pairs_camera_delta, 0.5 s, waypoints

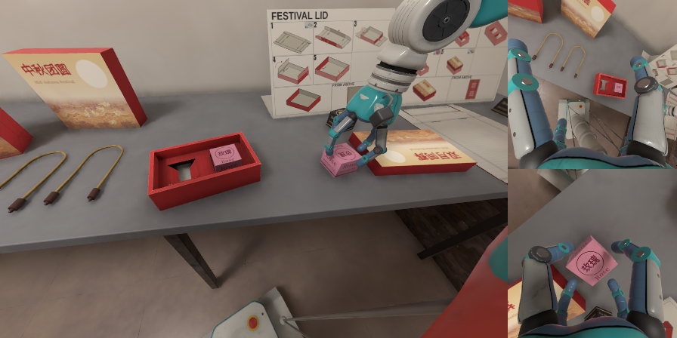R 204 -45 371, -14 73 67, -31 -68 67, 74, tips 0 -43 123, 44 0 123, 0 45 123, -44 0 123. L -329 -138 15, 3 13 99, 13 -98 13, 126, tips 0 72 123, 96 0 108, 0 -73 123, -95 0 110. Base. Head -29 46. Camera 293, 0 -70 -72

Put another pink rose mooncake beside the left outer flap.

R: position x=+0 y=+10 z=+11 rotation rx=+0.0 ry=-0.4 rz=+0.3 grip=-35 thumb thumb_x=+0 thumb_y=+10 thumb_z=+0 index index_x=-13 index_y=+0 index_z=+0 middle middle_x=+0 middle_y=-14 middle_z=+0 ring ring_x=+11 ring_y=+0 ring_z=+0 | L: position x=+0 y=+0 z=+0 thumb thumb_x=+0 thumb_y=+1 thumb_z=+0 index index_x=+0 index_y=+0 index_z=+0 middle middle_x=+0 middle_y=+0 middle_z=+0 ring ring_x=-2 ring_y=+0 ring_z=-2 | base forward=+0 left=+0 turn_left=+0.0 | head pan=+0.2 tilt=-0.1
